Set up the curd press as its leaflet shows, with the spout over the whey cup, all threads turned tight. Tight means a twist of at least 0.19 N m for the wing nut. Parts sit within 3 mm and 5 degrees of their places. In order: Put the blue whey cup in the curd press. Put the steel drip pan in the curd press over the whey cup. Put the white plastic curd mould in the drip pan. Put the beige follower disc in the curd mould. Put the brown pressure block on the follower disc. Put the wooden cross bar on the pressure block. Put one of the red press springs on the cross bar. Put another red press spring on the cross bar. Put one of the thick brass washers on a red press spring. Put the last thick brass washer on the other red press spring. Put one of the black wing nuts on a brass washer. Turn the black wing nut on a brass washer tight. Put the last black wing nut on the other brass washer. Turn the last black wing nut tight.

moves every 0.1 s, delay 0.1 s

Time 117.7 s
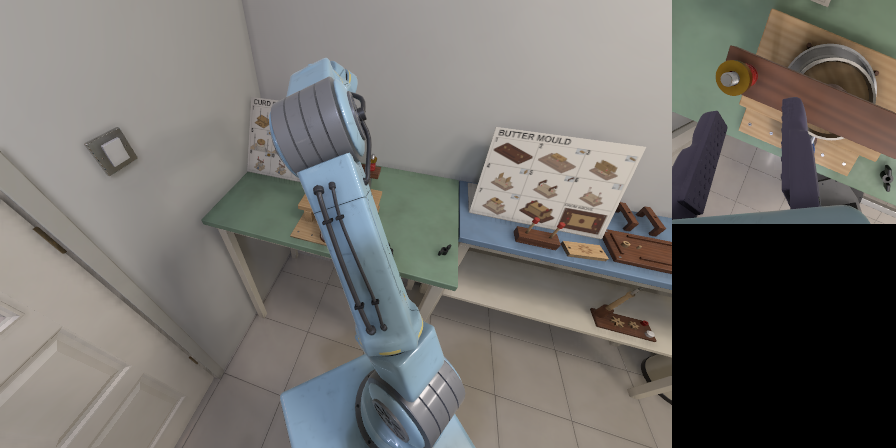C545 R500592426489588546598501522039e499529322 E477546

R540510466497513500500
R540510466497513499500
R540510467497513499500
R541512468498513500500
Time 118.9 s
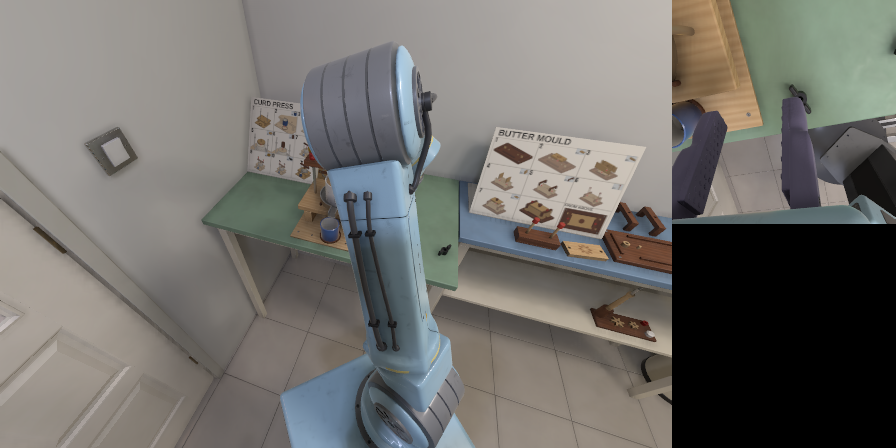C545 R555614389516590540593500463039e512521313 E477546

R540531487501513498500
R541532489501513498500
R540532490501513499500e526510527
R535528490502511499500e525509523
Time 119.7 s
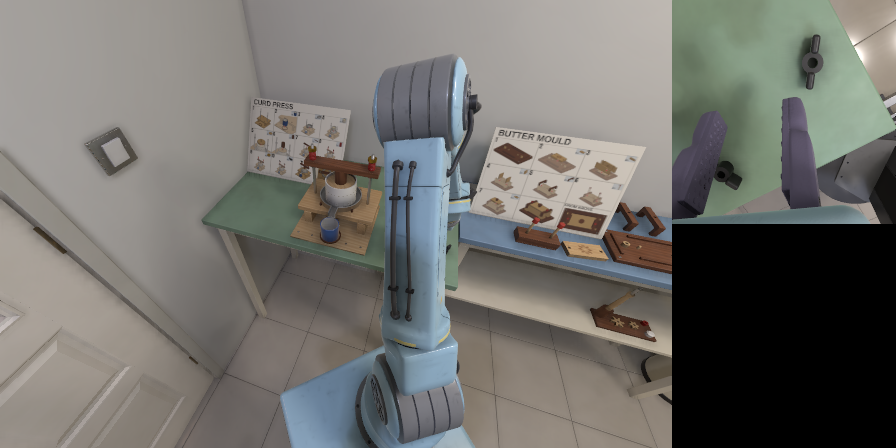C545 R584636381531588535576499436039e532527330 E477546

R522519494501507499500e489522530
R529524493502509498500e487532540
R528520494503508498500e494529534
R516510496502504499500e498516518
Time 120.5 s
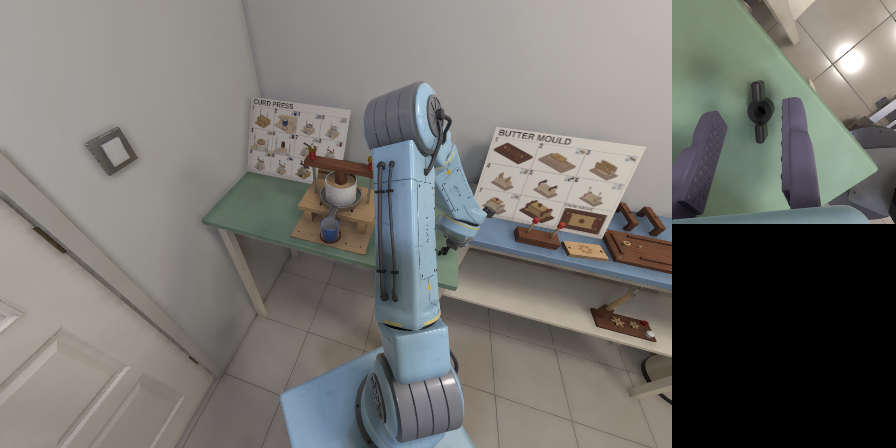C545 R596647378537587534567500426039e528539345 E477546

R489520504500501500500
R492522504
R497518501
R500516500
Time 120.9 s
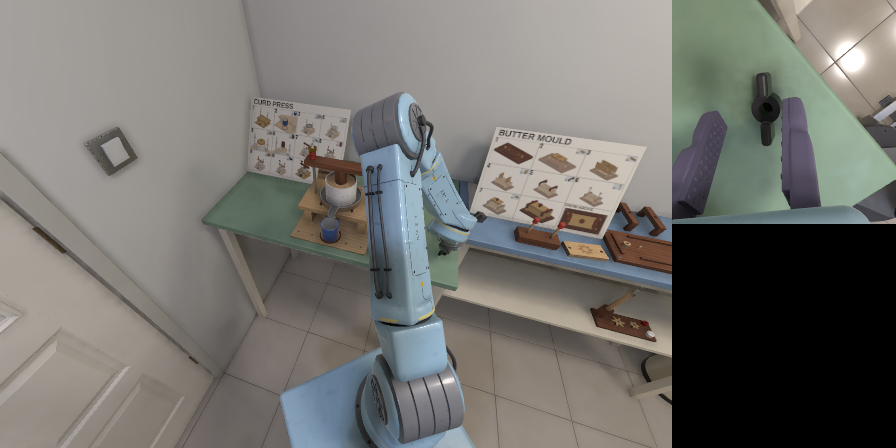C545 R593653379537587533566500425039e524545351 E477546

R499516501
R498513503
R496508504
R497503503
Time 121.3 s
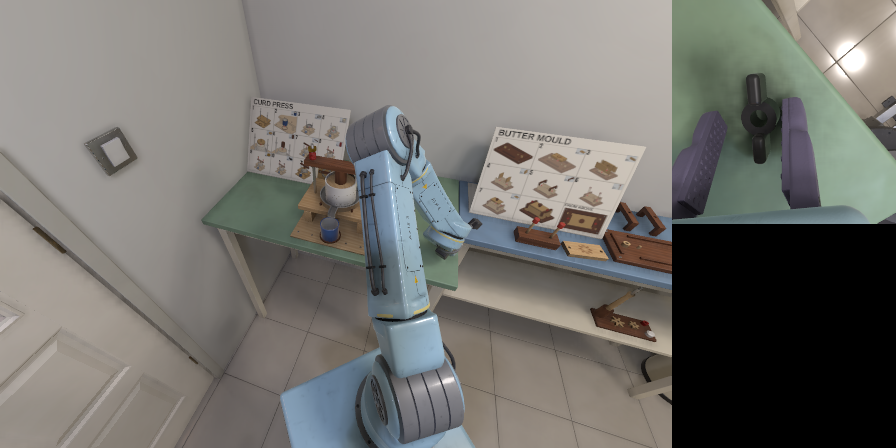C545 R593660379537587533566500425039e522552356 E477546

hold
hold
R499500500500500500461
hold
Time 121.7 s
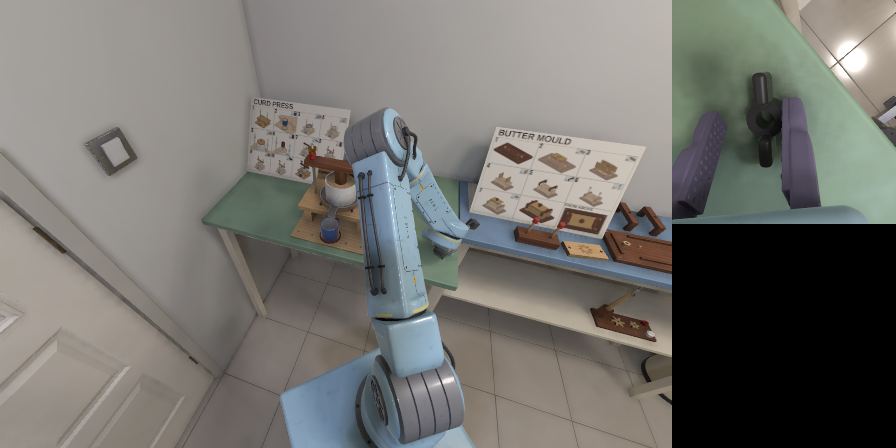C545 R592661380537587534566500425039e522553357 E477546

R500500500
hold
hold
hold
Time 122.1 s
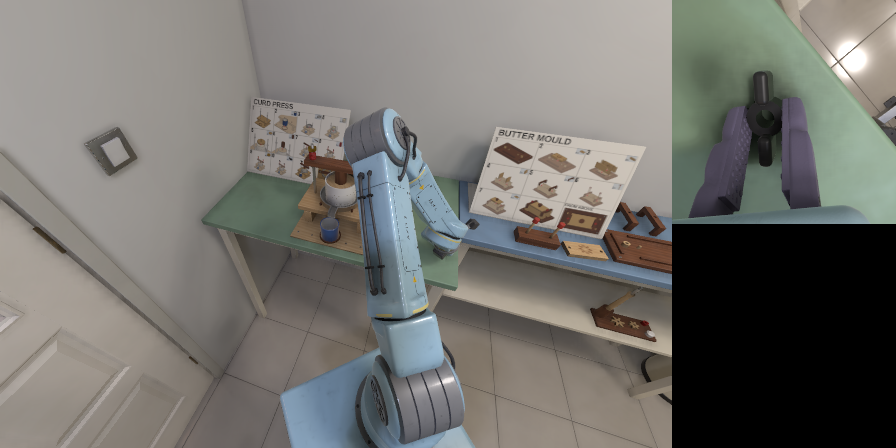C545 R592661380537587534566500425020e522553357 E477546

R500499500
R500494500
R500486500
R500476500
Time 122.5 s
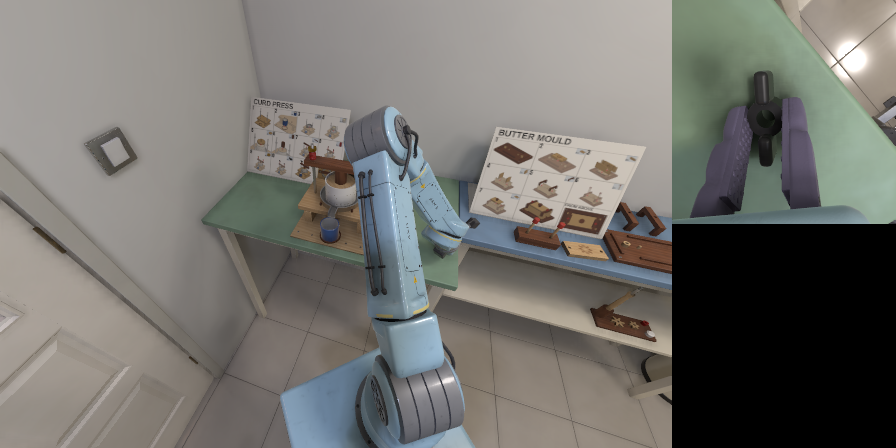C545 R592658380537586534566500425020e522550355 E477546

R500470500
R501480500
R501493500
hold
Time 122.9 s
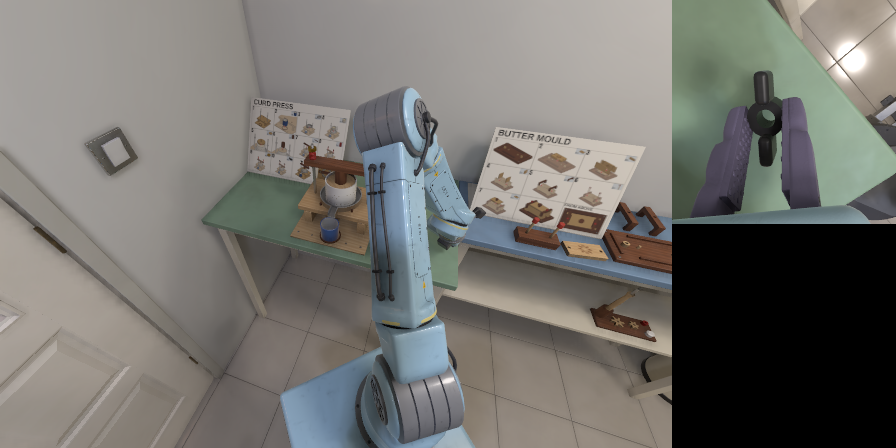C545 R592649380537586534566500425020e525541347 E477546

hold
R496494502499497501500
R493489504499495501500
R493485504499495501500
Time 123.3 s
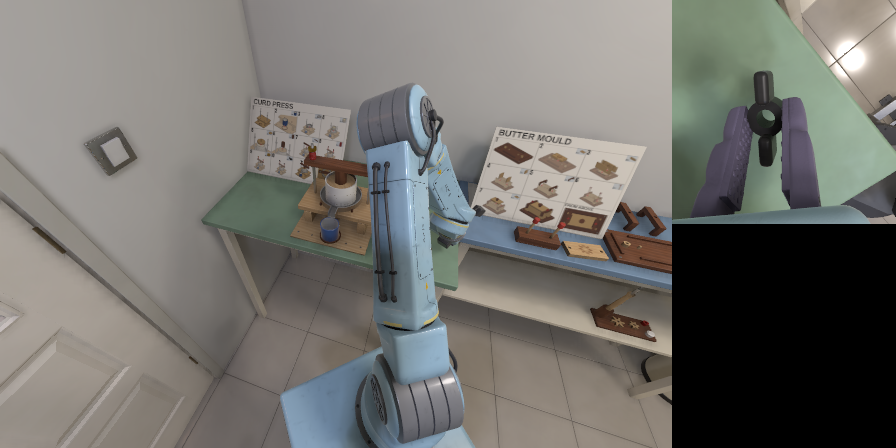C545 R591647381535587534569500428020e527538344 E477546

R492486505498495501500
R493485505498494501500
R493485505499494501500
R493485506500494501500
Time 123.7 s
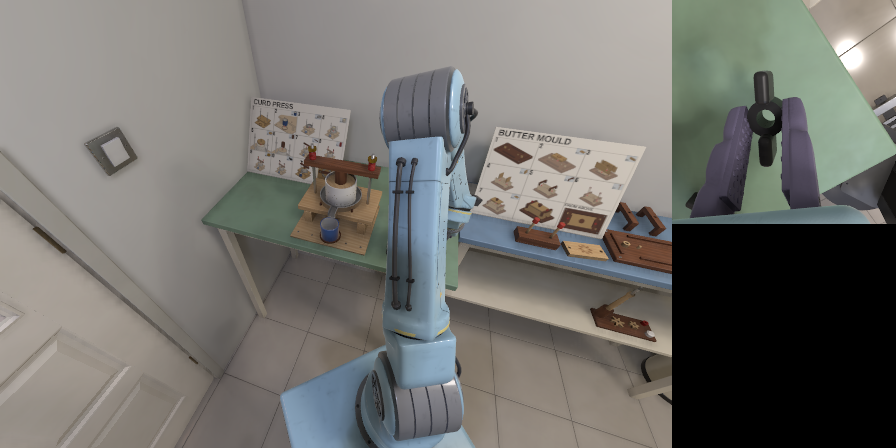C545 R587640383531588535575499434020e534530334 E477546

R492485506499494500500e496492489
R492486505499494500500e487496494
R493486505499494501500e485497496
R493486505499495501500e486498496
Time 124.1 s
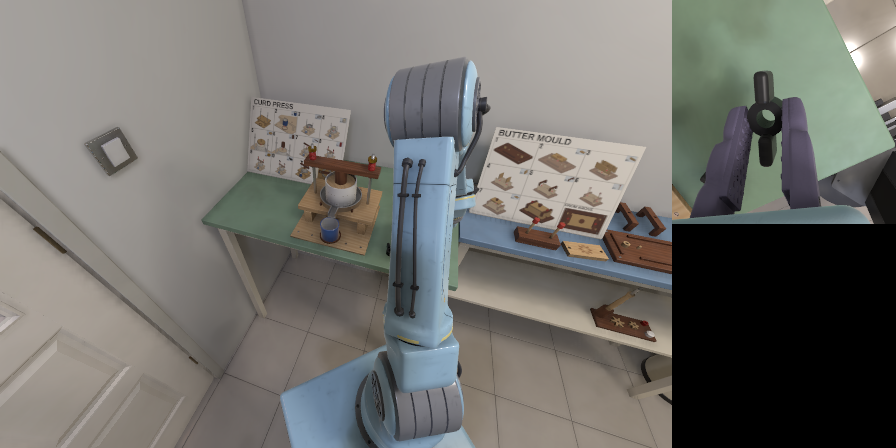C545 R585635385528589537580499440020e532527331 E477546

R492486505499495501500
R490481507499492501500
R485468511498487501500
R479458514498483501500
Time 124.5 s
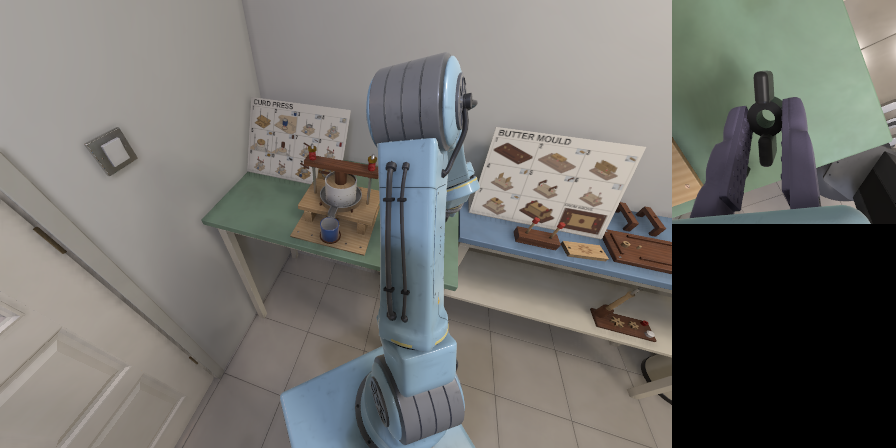C545 R579624389521590538588500452020e524525326 E477546

R475454516499482501500
R475456517499482502500
R473457519500481502500
R471459521501480501500
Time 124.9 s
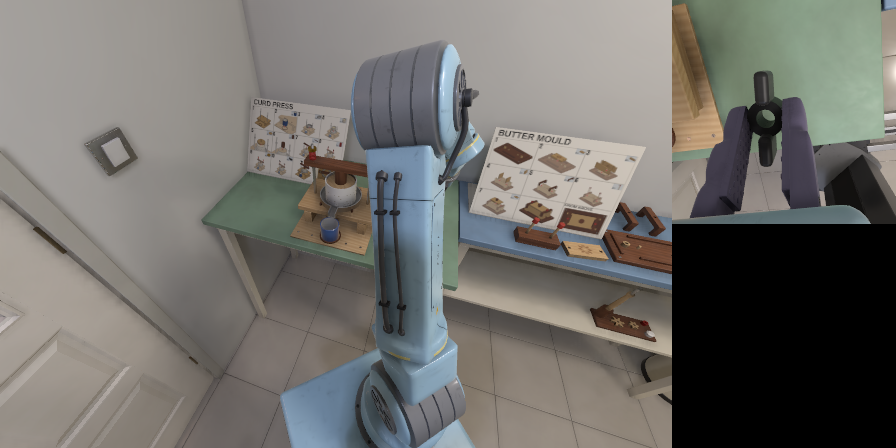C545 R568605396508591541598501479020e522520316 E477546

R467463522501479501500
R464469525502480501500
R460476528503480501500
R457484529504480501500
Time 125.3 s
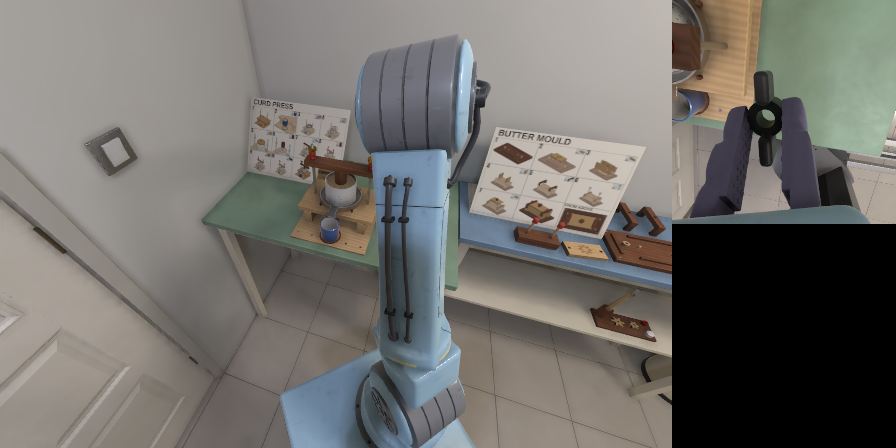C545 R555592405496590544600502505020e522519314 E477546

R455491531505481501500
R459498529505483501500
R468507522504487500500
R479511515503492500500
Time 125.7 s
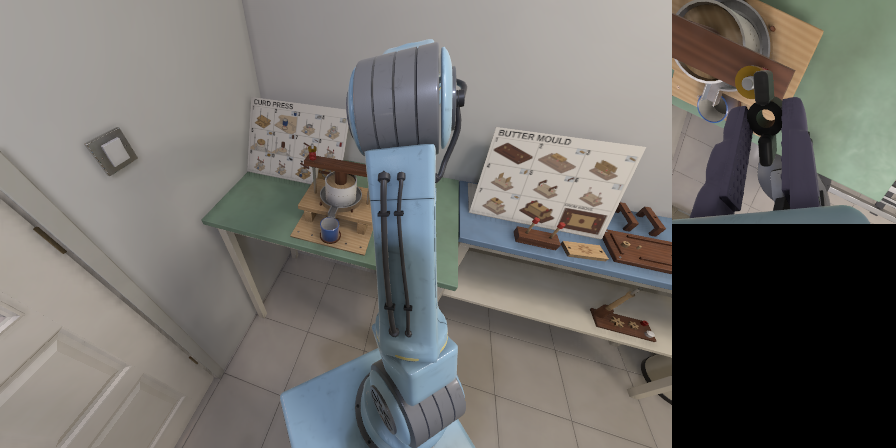C545 R535590419482587546594501534020e519523320 E477546

R490508507
hold
hold
hold
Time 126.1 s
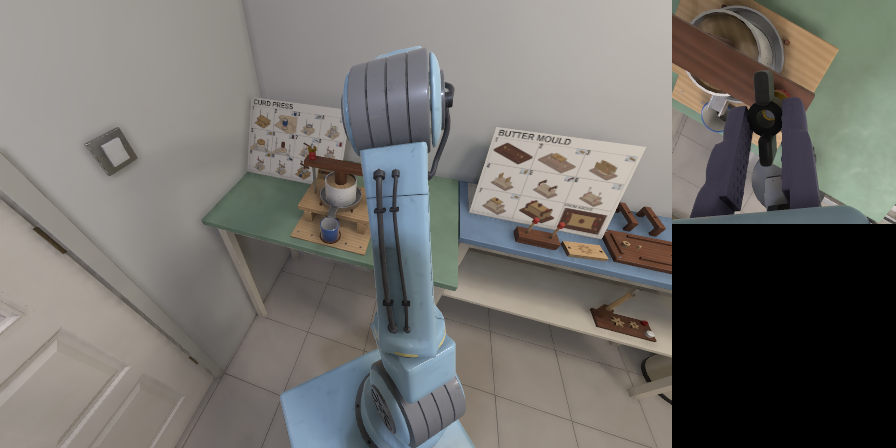C545 R533592420481586547593501537020e519523322 E477546

R499504499500499500500
R499507498499499500500
R499508498
R500506499
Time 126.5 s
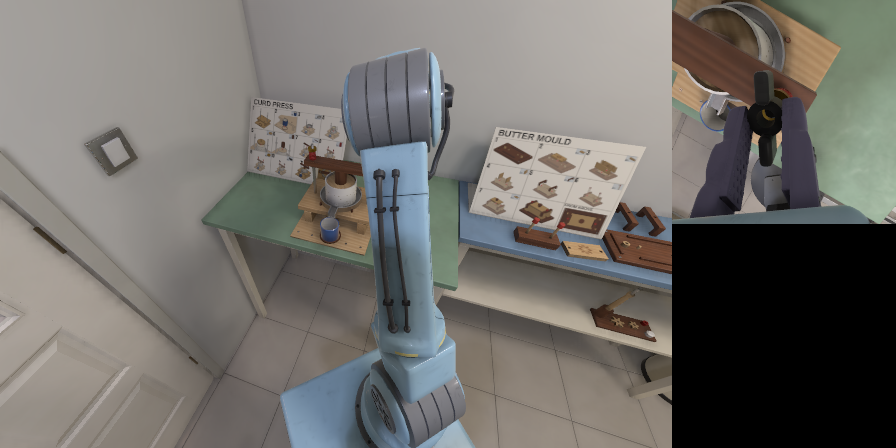C545 R532594420480587546593501538020e519524322 E477546

R500503500
hold
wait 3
R500501500
R500501500501502500500
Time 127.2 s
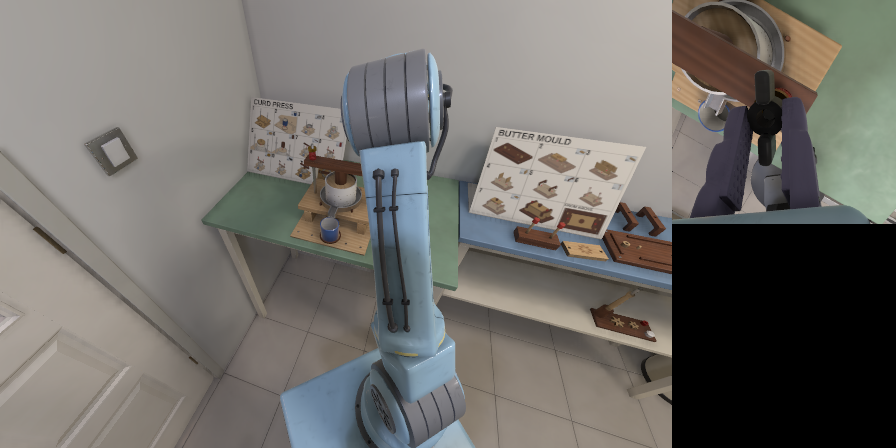C545 R532595420480587546593501538020e519524323 E477546

R501501499501513500500
R501501498500526500500
R501501497500531500500
R500501497500532501500
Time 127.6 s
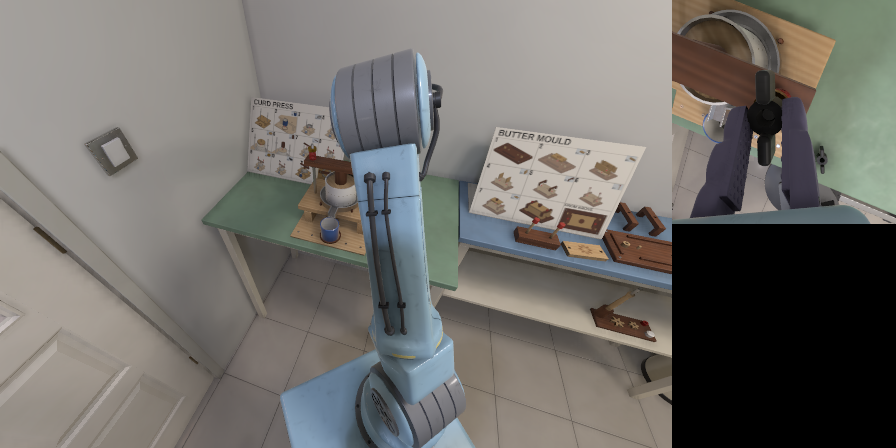C545 R533595419493586550599500512020e511524320 E477546

R500501497500532501500
R500501497500530501500
R499500498500519501500
hold
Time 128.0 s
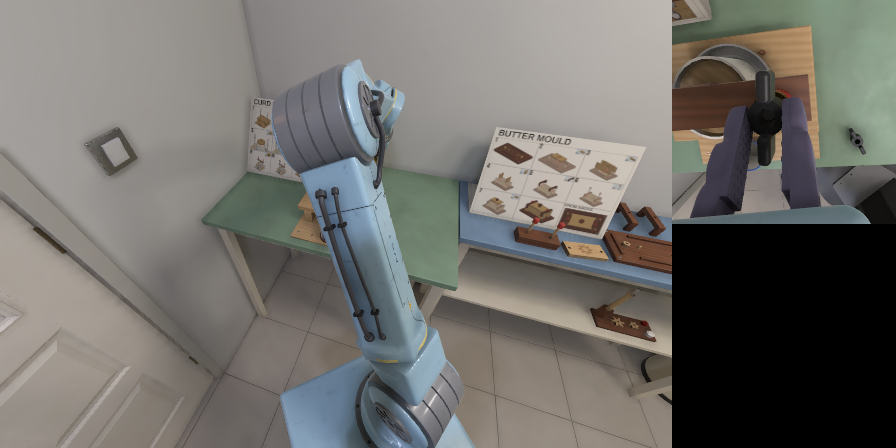C545 R533595418515586548595501469020e497529320 E477546

hold
hold
R500500500500500500540
R500500500500500500540
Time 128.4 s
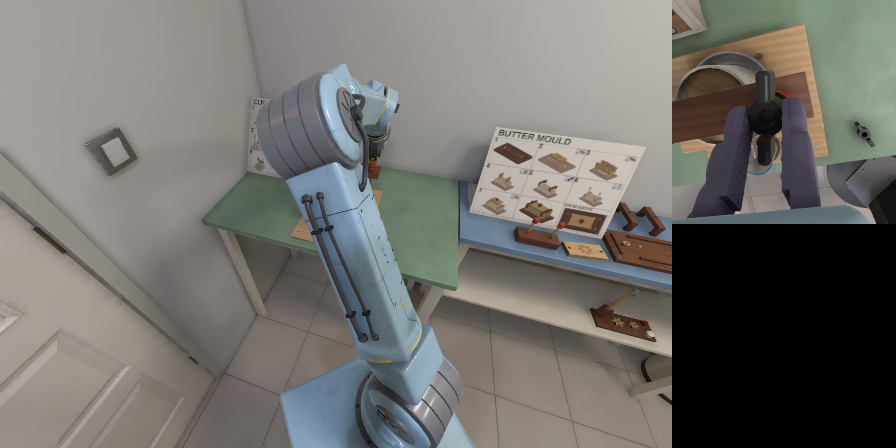C545 R532595418516586548594501466020e497529320 E477546

R500500500500500500540
R499500500501500501540
R499500500501500501532
R499500500500500500500
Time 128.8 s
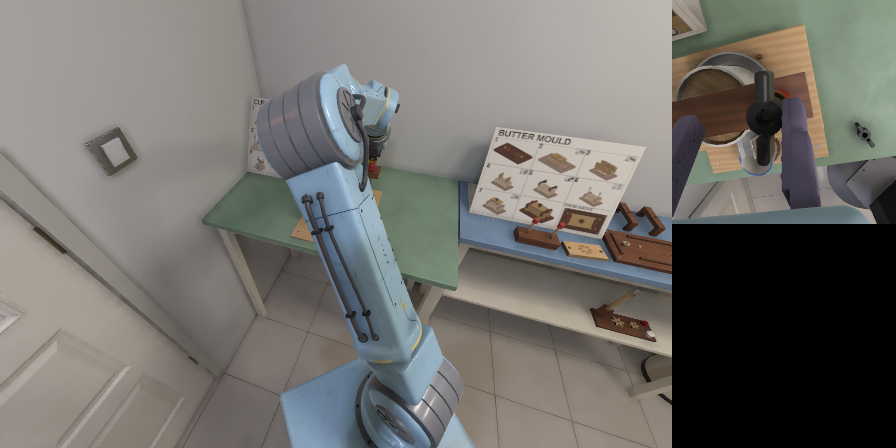C545 R533595418516586548594501466068e497529320 E477546

hold
hold
R498499495
R496497488
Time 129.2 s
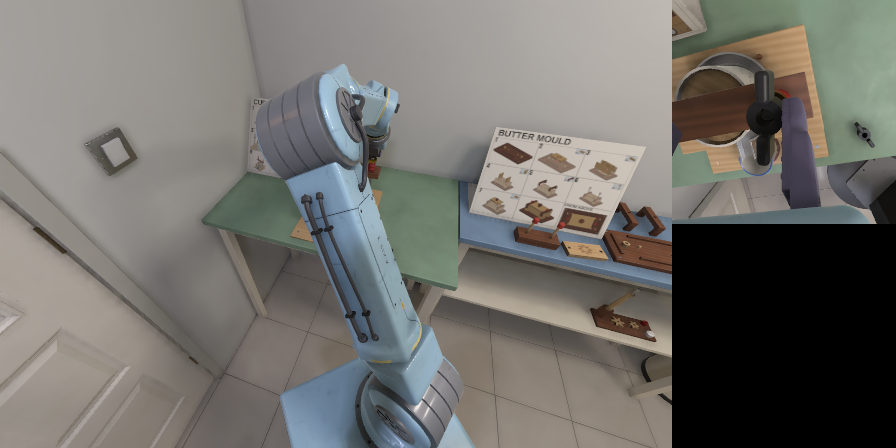C545 R532595417517586548594501466072e496529319 E477546

R491495485499500501500
R485496490498500503500
R481498499498499504500
R481499507498499504500
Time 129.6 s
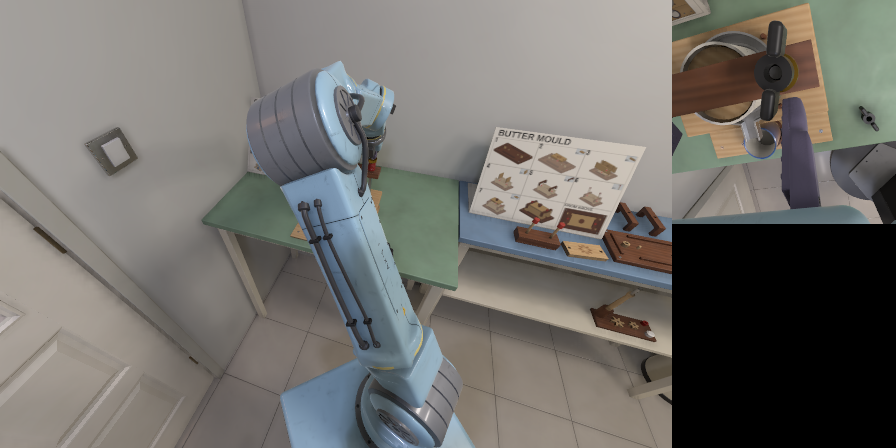C545 R527593413513587547594504467072e496527315 E477546

R484500514498499504500
R490501520498499504500
R501501522498499504500
R510500521499499504500
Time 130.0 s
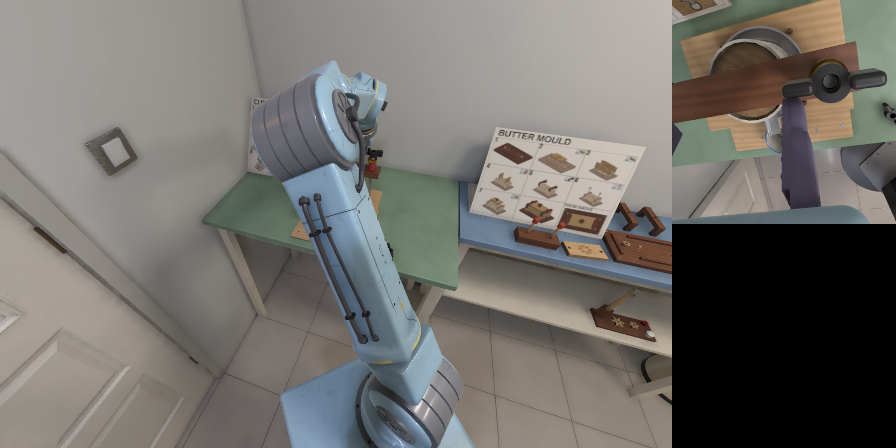C545 R522594420508589544594507467072e495529319 E477546

R517500517499499504500
R521500512498499504500
R521500504498499504500
R520500495499499504500
